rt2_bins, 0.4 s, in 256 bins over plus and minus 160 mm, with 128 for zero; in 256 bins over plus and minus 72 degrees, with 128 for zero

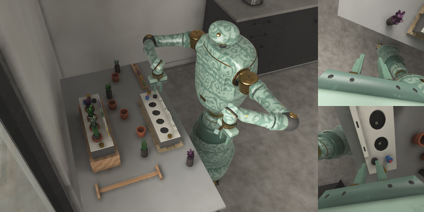R 403 -158 161, 1 0 -100, 98 -19 1, 26. L 330 408 242, -1 0 -100, -5 -100 0, 38. Base. Camera 1076 1020 1438, -35 -60 -72, -87 50 0

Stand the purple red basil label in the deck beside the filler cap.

0 119 53 118 128 128 129 195 128 128 128 128 128 128 168 128 128 128
